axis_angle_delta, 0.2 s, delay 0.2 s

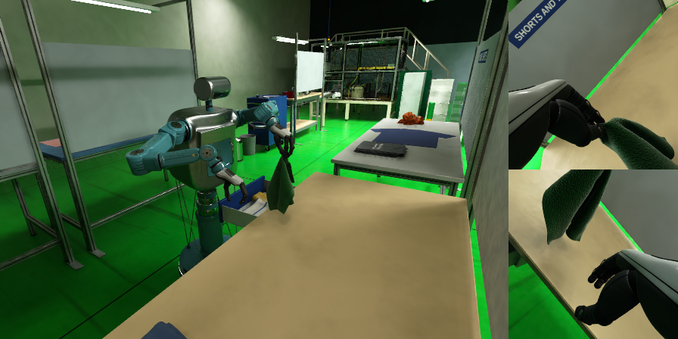R 526 -300 932, 0 0 -100, 97 26 0, 44, tips 15 17 124, 21 76 125, 4 76 125. L 651 -105 1094, 24 -4 -97, -96 17 -24, 0, tips 15 -35 124, 21 -48 125, 4 -45 124. Base. Camera 1232 -1056 1435, -59 74 -34, 79 61 -3

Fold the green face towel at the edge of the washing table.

right position: 0.0 0.0 0.0; gripper: 4.4; thumb: 0.0 -0.1 0.0; index: 0.0 0.1 0.0; middle: -0.1 0.1 0.0
left position: 0.0 0.0 -0.2; thumb: 0.6 -3.8 -1.9; index: -0.4 2.5 -1.5; middle: 0.1 1.1 -0.7
base: 0.0 0.0 0.0
